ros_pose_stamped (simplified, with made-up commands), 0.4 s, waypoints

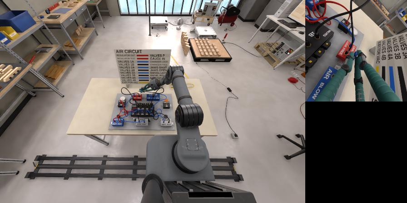R 658 280 111, 6 81 -58, 19 56 81, 15. Base. Head 0 57. Camera 10 169 911, 54 0 -84, 0 -100 0
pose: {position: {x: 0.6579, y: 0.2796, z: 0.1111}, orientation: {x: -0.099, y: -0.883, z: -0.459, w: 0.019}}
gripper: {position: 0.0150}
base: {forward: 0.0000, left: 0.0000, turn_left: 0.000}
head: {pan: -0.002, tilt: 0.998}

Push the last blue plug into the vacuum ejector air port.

pose: {position: {x: 0.6590, y: 0.2795, z: 0.1114}, orientation: {x: -0.100, y: -0.883, z: -0.459, w: 0.019}}
gripper: {position: 0.0001}
